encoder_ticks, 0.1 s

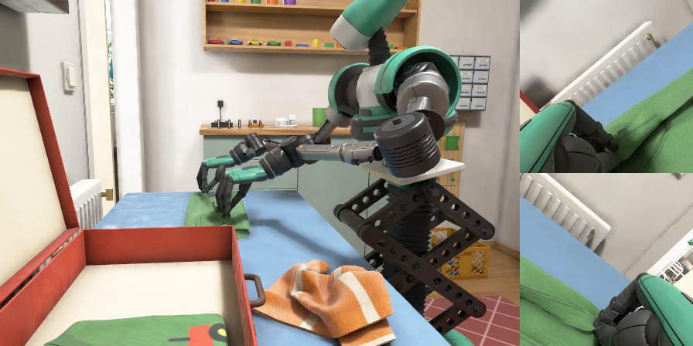R joints 35 40 -40 113 2 -61 53, 592 -158 30, 35 1 -94, 94 0 35, 0, tips 15 44 124, 22 51 126, 5 50 126, -13 47 122, -28 49 109. L joints 64 57 -78 126 2 -69 83, 536 145 46, 36 0 -93, -93 -1 -36, 0, tips 16 -42 125, 22 -54 127, 4 -51 125, -12 -47 122, -28 -49 109. Torso joints 159. Base. Camera 578 1138 304, -12 -98 -17, -99 13 1
2444,2505,1595,3339,2066,1353,2654,0,15,44,124,22,51,126,5,50,126,-13,47,122,-28,49,109,2778,2697,1157,3479,2073,1264,2995,0,16,-42,125,22,-54,127,4,-51,125,-12,-47,122,-28,-49,109,159,0,0,2048

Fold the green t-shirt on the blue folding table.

2493,2491,1594,3314,2170,1287,2600,0,20,81,102,18,26,113,5,38,119,-13,47,122,-28,49,109,2805,2688,1176,3465,2202,1249,2937,0,20,-83,101,18,-28,114,5,-40,119,-12,-47,122,-28,-50,109,159,0,0,2048
